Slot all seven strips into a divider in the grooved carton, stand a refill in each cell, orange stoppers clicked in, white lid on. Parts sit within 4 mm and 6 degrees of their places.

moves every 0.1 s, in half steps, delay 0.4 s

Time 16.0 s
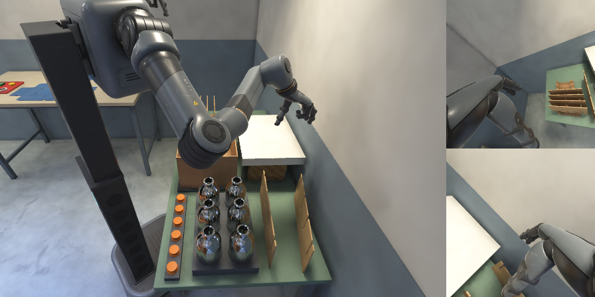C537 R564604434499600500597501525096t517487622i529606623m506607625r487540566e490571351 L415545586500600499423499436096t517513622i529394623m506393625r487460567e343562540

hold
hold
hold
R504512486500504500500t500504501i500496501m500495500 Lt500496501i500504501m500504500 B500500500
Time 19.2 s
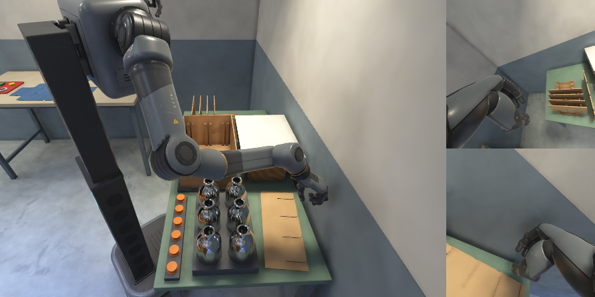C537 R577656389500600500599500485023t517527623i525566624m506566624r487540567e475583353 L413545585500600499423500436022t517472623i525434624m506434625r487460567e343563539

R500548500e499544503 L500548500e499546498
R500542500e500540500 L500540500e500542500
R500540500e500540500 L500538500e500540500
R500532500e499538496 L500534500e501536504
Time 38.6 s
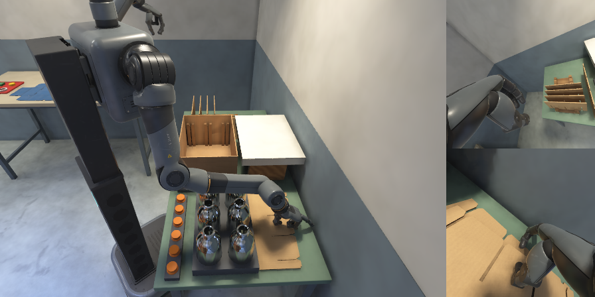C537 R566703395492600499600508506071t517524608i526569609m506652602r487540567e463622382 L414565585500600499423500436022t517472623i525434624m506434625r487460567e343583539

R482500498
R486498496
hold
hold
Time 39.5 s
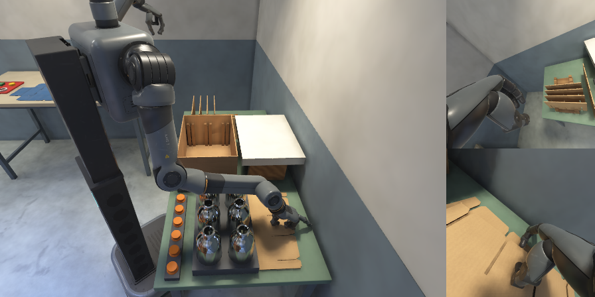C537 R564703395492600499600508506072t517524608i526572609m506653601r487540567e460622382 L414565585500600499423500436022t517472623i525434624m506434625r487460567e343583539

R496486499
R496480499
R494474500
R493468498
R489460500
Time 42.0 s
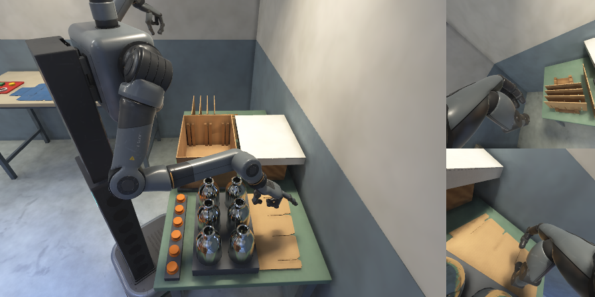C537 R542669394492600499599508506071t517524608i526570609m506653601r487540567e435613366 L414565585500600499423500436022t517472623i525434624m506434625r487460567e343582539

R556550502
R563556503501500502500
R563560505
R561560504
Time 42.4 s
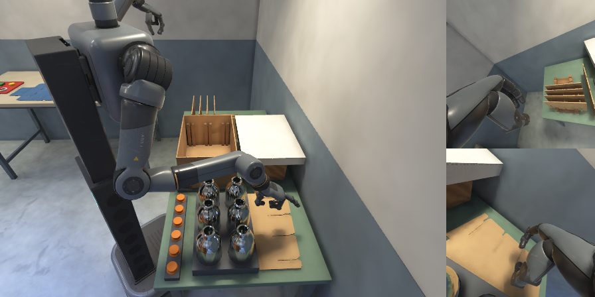C537 R546673394491600499599509506071t517524608i526570609m506653601r487540567e438615367 L413565585500600499423500436022t517472623i525434624m506434625r487460567e343583539

R554560502500500500500
R537560502
R518560502
R504548501
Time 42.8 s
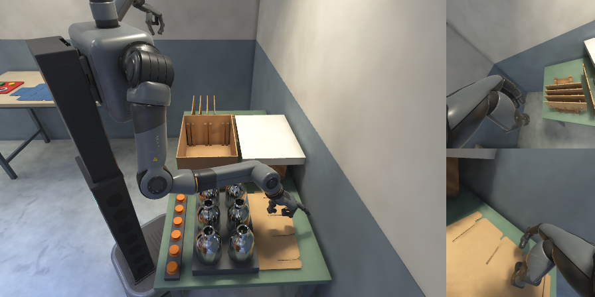C537 R559685395489599500599511505071t517524608i526570609m506653601r487540567e452618371 L414565585500600499423500436022t517472623i525434624m506434625r487460567e343583539

R500536500
R497528499
R498522501
hold
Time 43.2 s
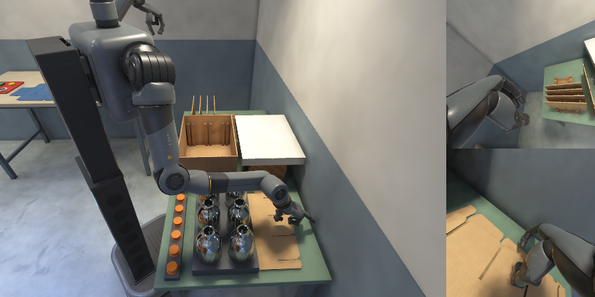C537 R566698395489599500599511505071t517524608i526570609m506653601r487540567e463620376 L414565585500600499423500436022t517472623i525434624m506434625r487460567e343583539

R500502500
hold
hold
R489500500
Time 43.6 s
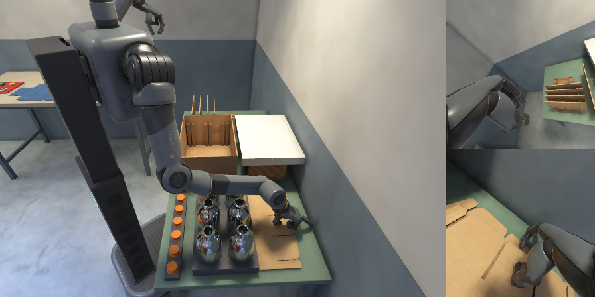C537 R566704395489599500599511505071t517524608i526570609m506653601r487540567e465621379 L413565585500600499423500436022t517472623i525434624m506434625r487460567e343583539

R480502498
R485500499
hold
hold
hold
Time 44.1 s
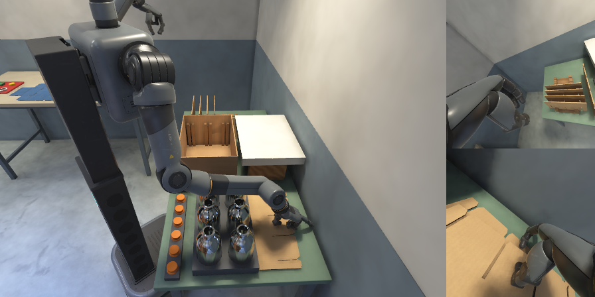C537 R565704395489599500599511505071t517524608i526570609m506653601r487540567e464621379 L414565585500600499423500436022t517472623i525434624m506434625r487460567e343583539

hold
R496502499
R496500499
R496494499
R496488499
R496480499
R494474500
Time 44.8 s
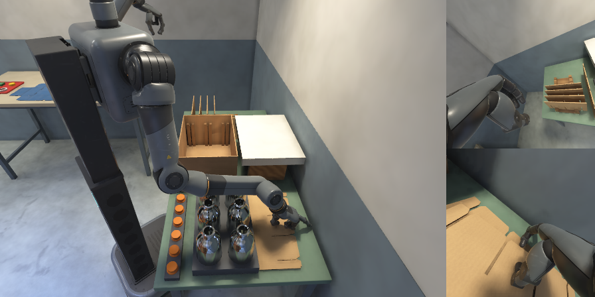C537 R564703395490599500599510505073t517524608i526573609m506653601r487540567e462621378 L414565585500600499423500436022t517472623i525434624m506434625r487460567e343583539

R493468498
R489462500
R487458498
R480456498
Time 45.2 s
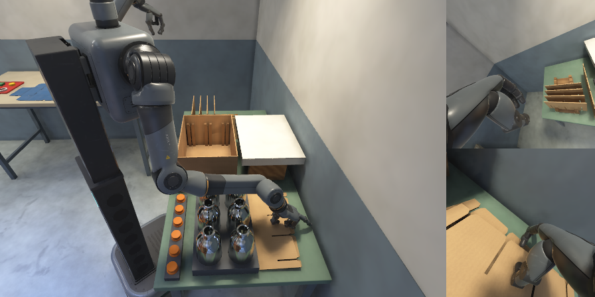C537 R564701395490599500599510505073t517524608i526573610m506653601r487540567e461621377 L414565585500600499423500436022t517472623i525434624m506434625r487460567e343583539

R478454497
R476462498
R480470498
R487484498
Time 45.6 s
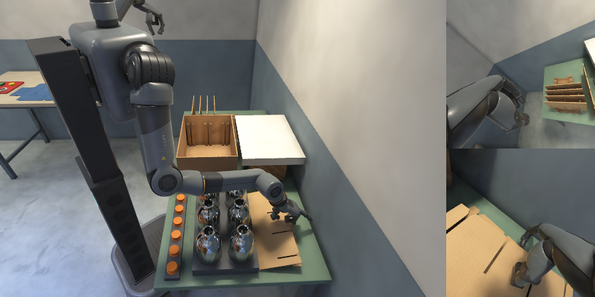C537 R562693395490599500599510505073t517524608i526573610m506653601r487540567e458620375 L414565585500600499423500436022t517472623i525434624m506434625r487460567e343583539

hold
hold
hold
R491494499
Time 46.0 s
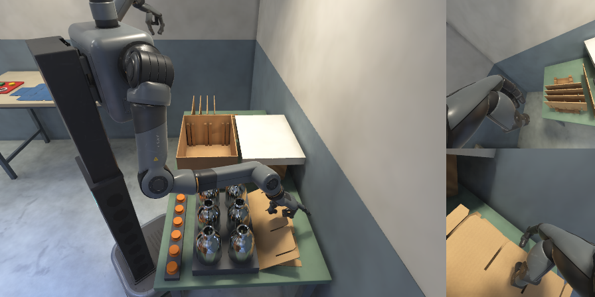C537 R558684395490600500599510505072t517524608i526572609m506653601r487540567e452619372 L413565585500600499423500436022t517472623i525434624m506434625r487460567e343583539

R485484499
R476476498
R469470496
R463468496
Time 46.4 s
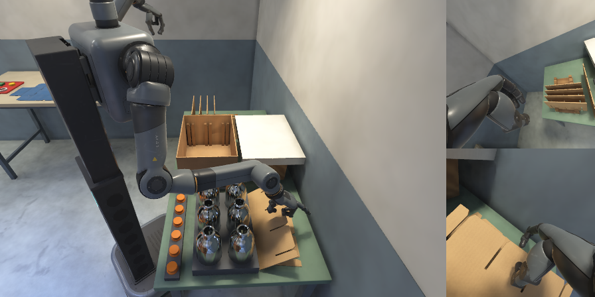C537 R558683395490599500599510505072t517524608i526572609m506653601r487540567e452618371 L414565585500600499423500436022t517472623i525434624m506434625r487460567e343583539

R458468496
R459472497
R463478498
R471484497
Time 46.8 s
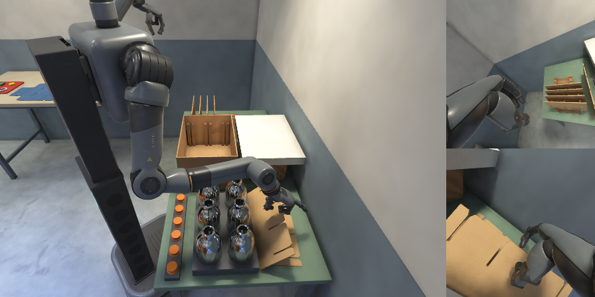C537 R553678395490599500599510505072t517524608i526571609m506653601r487540567e447617370 L414565585500600499423500436022t517472623i525434624m506434625r487460567e343583539

R480490498e483492489
Re493494492
hold
R500500500
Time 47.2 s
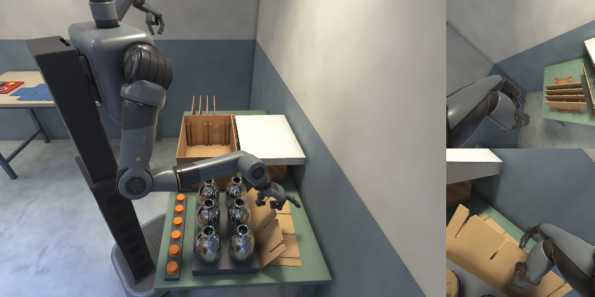C537 R545672394490599500599510505071t517524608i526570609m506653601r487540567e439615368 L413565585500600499423500436022t517472623i525434624m506434625r487460567e343583539

hold
R502502499
R513512500
R526522501
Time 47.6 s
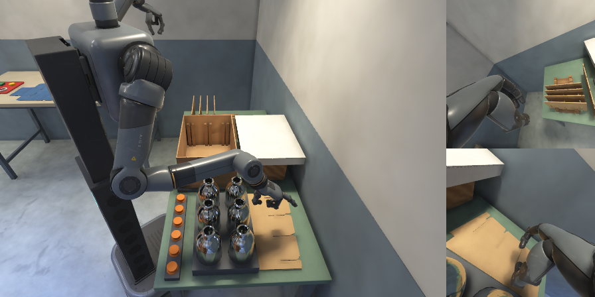C537 R542671394489599500599511505071t517524608i526569609m506653601r487540567e437614367 L414565585500600499423500436022t517472623i525434624m506434625r487460567e343582539

R544536504
R558548503
R565554503
R565556503
R563558503
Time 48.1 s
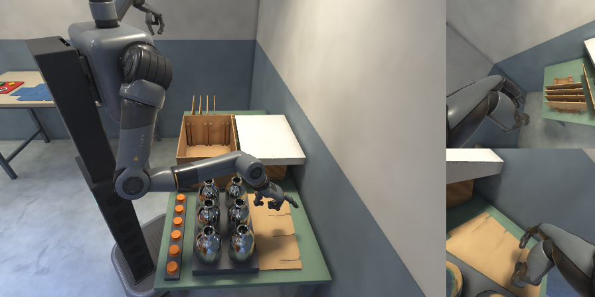C537 R545673394489599500599511505071t517524608i526569609m506653601r487540567e439615367 L413565585500600499423500436022t517472623i525434624m506434625r487460567e343583539

R556558502
R535558503
R517558500
R504548501
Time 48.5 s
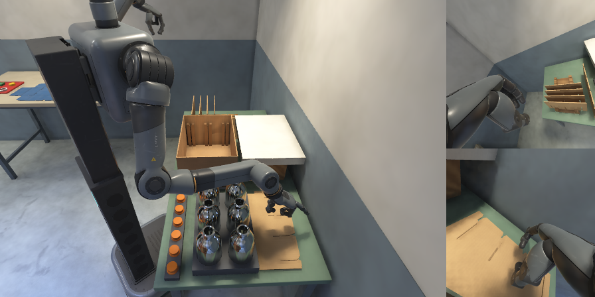C537 R558684395489599500599511505071t517524608i526569609m506653601r487540567e453618371 L414565585500600499423500436022t517472623i525434624m506434625r487460567e343583539

R500536500
R498526501
R498520501
R500512500
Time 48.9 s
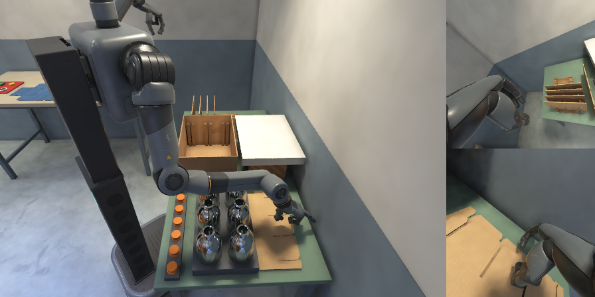C537 R566697395489599500599511505071t517524608i526569609m506653601r487540567e463620376 L414565585500600499423500436022t517472623i525434624m506434625r487460567e343583539

R500504500
R493500498
R487500498
R485500499
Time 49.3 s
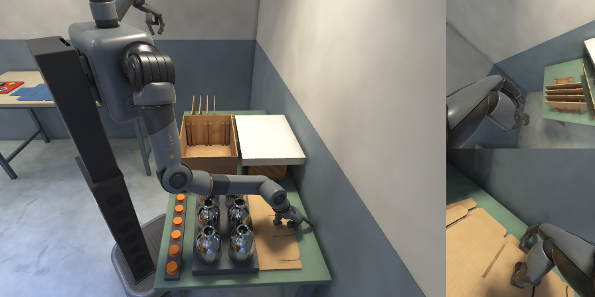C537 R566703395489599500599511505071t517524608i526569609m506653601r487540567e465621379 L413565585500600499423500436022t517472623i525434624m506434625r487460567e343583539

R485500501
hold
R494502500
hold
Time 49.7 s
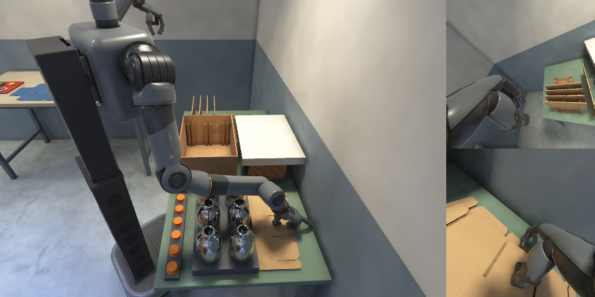C537 R565704395489599500599511505071t517524608i526569609m506653601r487540567e464621378 L414565585500600499423500436022t517472623i525434624m506434625r487460567e343583539

R496502499
hold
R496498499
R496494499
R496488499
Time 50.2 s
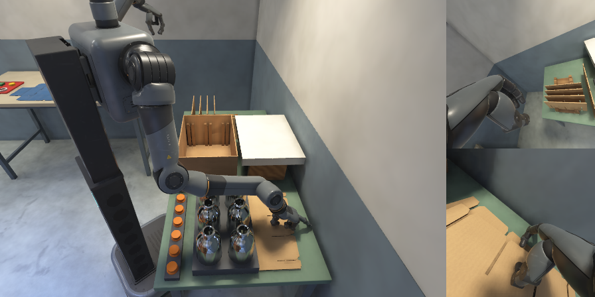C537 R564704395490599500599510505073t517524608i526573609m506653601r487540567e462621378 L414565585500600499423500436022t517472623i525434624m506434625r487460567e343583539

R496480499
R494472500
R493468498
R489462500
R487458498
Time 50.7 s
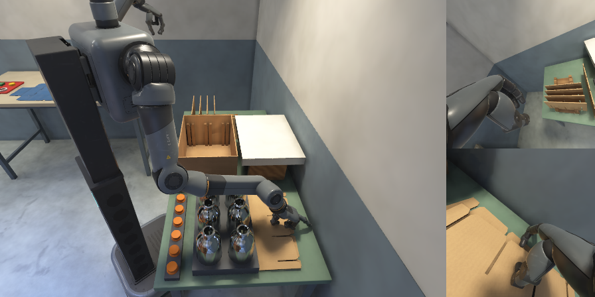C537 R564702395490599500599510505073t517524608i526573610m506653601r487540567e461621378 L414565585500600499423500436022t517472623i525434624m506434625r487460567e343583539

R483460500
R482464498
R484474497
R489484498
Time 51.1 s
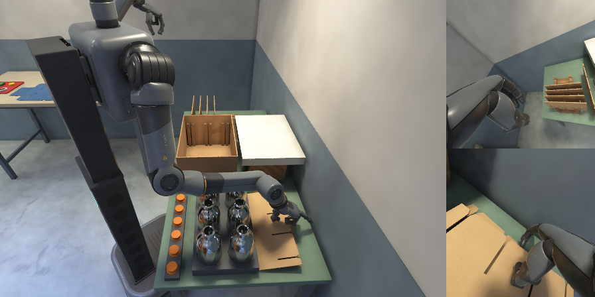C537 R563695395490599500599510505073t517524608i526573610m506653601r487540567e459620375 L414565585500600499423500436022t517472623i525434624m506434625r487460567e343583539

R493492498
hold
R497502499
hold
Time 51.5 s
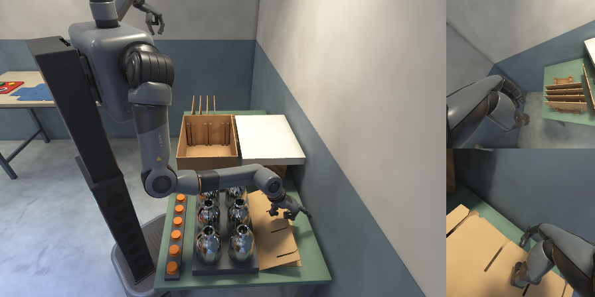C537 R560687395490599500599510505073t517524608i526572609m506653601r487540567e455619373 L413565585500600499423500436022t517472623i525434624m506434625r487460567e343583539

Rm500492508
Rm500490510
Rm500489510
Rm500489509
Rm500488508
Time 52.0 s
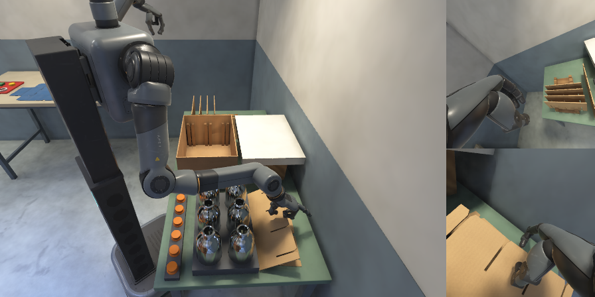C537 R559686395490599500599510505072t517524608i526572609m506652602r487540567e454619372 L414565585500600499423500436022t517472623i525434624m506434625r487460567e343583539

Rm500488508
Rm500488507
Rm500487506
Rm500487505
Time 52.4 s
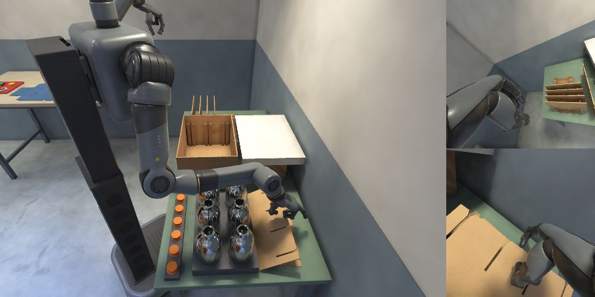C537 R559686395490599500599510505065t517524608i526572609m506638615r487540567e454619372 L414565585500600499423500436022t517472623i525434624m506434625r487460567e343583539

Rm500487505
Rm500487504
Rm500487503
Rm500486502
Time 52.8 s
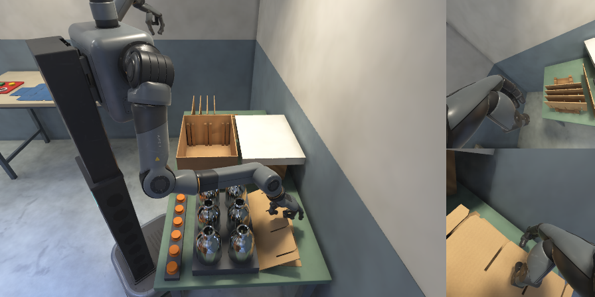C537 R559686395490599500599510505057t517524608i526572609m506621624r487540567e454619372 L414565585500600499423500436022t517472623i525434624m506434625r487460567e343583539

Rm500504497
Rm500496499
Rm500487501
Rm500487501
